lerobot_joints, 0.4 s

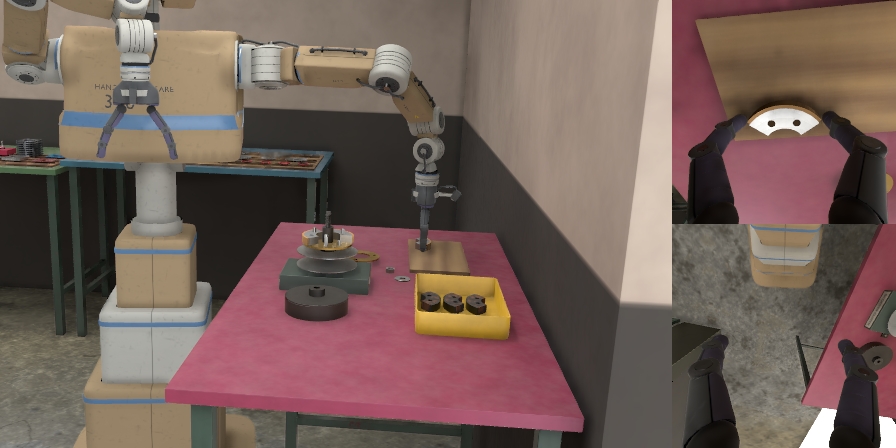R joints 127 -9 -98 98 -70 33 111, 284 7 280, 0 0 -100, 0 100 0, 126, tips 0 -74 146, 0 74 147. L joints 102 64 122 84 49 9 -72, 29 680 27, 0 0 -100, 98 -21 0, 90, tips 0 54 146, 0 -53 147. Torso joints 540. Base. Camera 1871 270 513, -97 10 -23, 9 100 3
{"right_j1.pos": 126.8, "right_j2.pos": -9.2, "right_j3.pos": -98.1, "right_j4.pos": 98.0, "right_j5.pos": -69.9, "right_j6.pos": 33.0, "right_j7.pos": 110.6, "right_grip.pos": 100, "right_thumb_x.pos": 0.0, "right_thumb_y.pos": -74.4, "right_thumb_z.pos": 146.1, "right_index_x.pos": 0.0, "right_index_y.pos": 73.6, "right_index_z.pos": 146.7, "left_j1.pos": 102.0, "left_j2.pos": 64.4, "left_j3.pos": 121.6, "left_j4.pos": 84.3, "left_j5.pos": 48.8, "left_j6.pos": 8.5, "left_j7.pos": -72.4, "left_grip.pos": 71, "left_thumb_x.pos": 0.0, "left_thumb_y.pos": 53.8, "left_thumb_z.pos": 146.3, "left_index_x.pos": 0.0, "left_index_y.pos": -52.7, "left_index_z.pos": 147.1, "t1.pos": 540.0, "forward.pos": 0.0, "left.pos": 0.0, "turn_left.pos": 0.0}

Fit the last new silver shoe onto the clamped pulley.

{"right_j1.pos": 126.8, "right_j2.pos": -9.3, "right_j3.pos": -98.1, "right_j4.pos": 97.9, "right_j5.pos": -69.9, "right_j6.pos": 33.1, "right_j7.pos": 110.6, "right_grip.pos": 100, "right_thumb_x.pos": 0.0, "right_thumb_y.pos": -74.4, "right_thumb_z.pos": 146.1, "right_index_x.pos": 0.0, "right_index_y.pos": 73.6, "right_index_z.pos": 146.8, "left_j1.pos": 101.9, "left_j2.pos": 64.2, "left_j3.pos": 121.8, "left_j4.pos": 84.8, "left_j5.pos": 48.6, "left_j6.pos": 8.2, "left_j7.pos": -72.5, "left_grip.pos": 72, "left_thumb_x.pos": 0.0, "left_thumb_y.pos": 54.1, "left_thumb_z.pos": 146.3, "left_index_x.pos": 0.0, "left_index_y.pos": -53.4, "left_index_z.pos": 147.0, "t1.pos": 540.0, "forward.pos": -0.2, "left.pos": 0.1, "turn_left.pos": 0.0}
